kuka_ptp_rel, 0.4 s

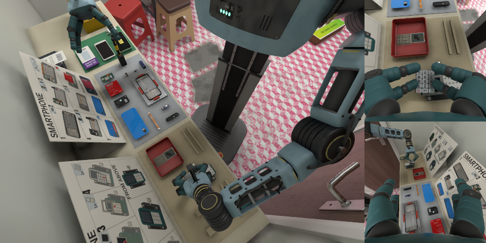R joints -42 35 64 120 115 -92 29, 303 -394 336, 49 70 -52, 80 -59 -5, 112, tips 19 -66 131, 19 66 131, -19 66 131, -19 -66 131. L joints 41 17 -53 57 81 -80 -8, 456 46 64, -31 -54 -78, -87 50 0, 16, tips 19 17 108, 19 -15 107, -19 -20 109, -19 20 109. Torso joints 829. Base. Camera 555 103 736, -35 -25 -90, -54 84 -3

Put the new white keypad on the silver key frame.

L: PTP_REL {A1 4.41, A2 -4.31, A3 -3.43, A4 -8.35, A5 -0.81, A6 -8.04, A7 -14.33}
L: GRIP(15.8)
